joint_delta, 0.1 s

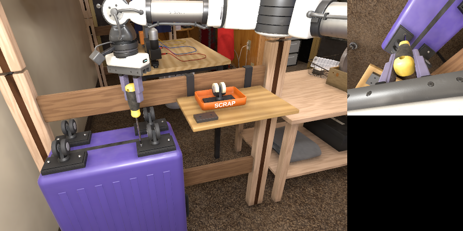R joints 42 93 -86 60 -89 95 -63, 881 -143 849, 0 0 -100, 99 -16 0, 32. Torso joints 542. Base. Camera 568 364 1101, 32 -82 -48, -94 -32 -7

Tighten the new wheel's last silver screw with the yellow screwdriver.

R503500497507503498814492
